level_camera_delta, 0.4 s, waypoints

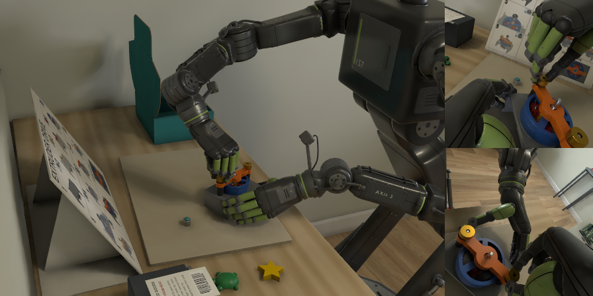R 25 620 1011, 1 100 0, 84 -1 -55, 6, tips 15 31 124, 16 60 125, 6 44 73, -10 40 65, -21 39 58. L 82 681 1024, -62 53 57, 68 1 73, 96, tips 16 16 121, 22 -111 121, 5 -111 125, -11 -103 122, -28 -104 103. Base. Camera 1529, 2 48 88, 100 -5 0

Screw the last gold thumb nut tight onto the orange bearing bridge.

R498501502501564500494t501513496i502488496m500500496r500500496l501501496 L500500500501500499500t500488503i498514504m500513502r500500500 B500500500
